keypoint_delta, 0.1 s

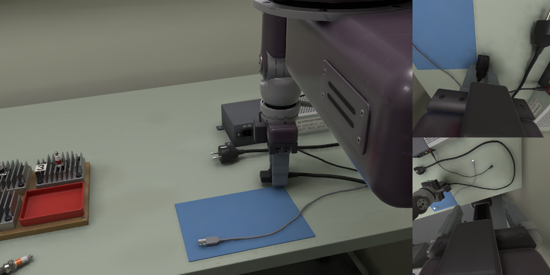R 338 176 703, 0 100 0, 100 0 8, 94. L 111 472 694, 0 100 0, 0 0 100, 25. Camera 494, -3 48 87, 100 6 0

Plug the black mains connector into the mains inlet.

R500500500500500500500500500 L496483510505501490494501510
